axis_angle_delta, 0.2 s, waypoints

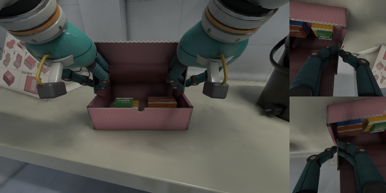R 454 -97 122, 68 -1 -74, 7 100 5, 0, tips 0 -8 145, 12 8 146, -12 7 145. L 456 122 120, 67 -1 -74, -3 100 -4, 0, tips 0 9 144, 12 -6 146, -12 -7 145. Base. Head 0 27. Camera 199 0 215, 89 0 -46, 0 -100 0

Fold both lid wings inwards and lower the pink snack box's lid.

right position: 0.0 0.0 -0.1; rotation: -0.09 0.94 -0.32 0.6; gripper: 0.0; thumb: 0.0 0.0 0.0; index: 0.0 0.1 0.0; middle: 0.0 0.1 0.0
left position: 0.1 0.0 0.0; rotation: -0.27 0.85 0.44 0.3; thumb: 0.0 -1.0 -0.5; index: 0.0 0.8 -0.4; middle: 0.0 0.7 -0.3
base: 0.0 0.0 0.0
